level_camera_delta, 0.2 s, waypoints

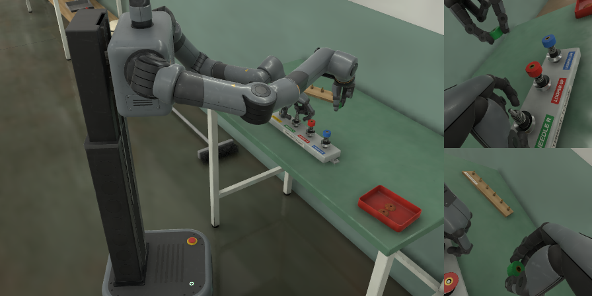R 395 788 1359, 0 100 0, 44 0 90, 19, tips 17 26 124, 25 62 125, 6 62 124, -14 43 56. L 271 892 1424, 2 100 -8, -99 3 12, 25, tips 17 -18 108, 27 -75 109, 6 -44 75, -13 -40 66. Base. Camera 946, -1 58 81, 100 1 0

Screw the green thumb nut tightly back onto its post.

R500500500500500500485t502513497i499490497m500497499r500500500 L499476500500500500499t500499500i500500500m500500499r500500500 B500500500
